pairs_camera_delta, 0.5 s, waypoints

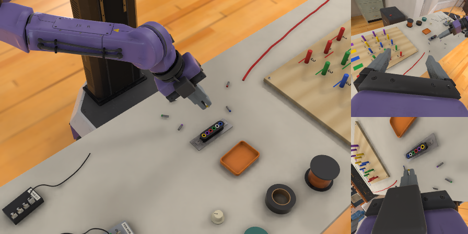R 63 -37 982, 56 49 67, -79 57 24, 4. L 316 -380 1059, -3 99 -15, -100 -3 1, 94. Camera 1606, 2 -63 -78

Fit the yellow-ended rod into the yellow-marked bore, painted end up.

R: position x=-11 y=+29 z=-12 rotation rx=-27.2 ry=-14.9 rz=-7.1 grip=-4 | L: position x=+0 y=+0 z=+0
